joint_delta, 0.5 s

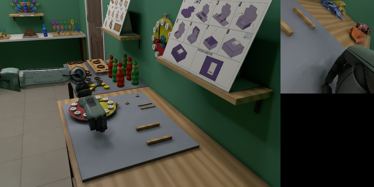R joints 38 -2 90 -36 -79 78, 339 -349 36, 0 -1 -100, -38 -93 1, 0, tips 22 42 128, 25 67 130, 8 53 79, -14 50 71. Torso joints 786. Base. Camera -303 -932 610, 79 45 -42, 51 -86 2

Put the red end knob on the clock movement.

R341523542492351587501t501503499i500496499m500500500r500501499
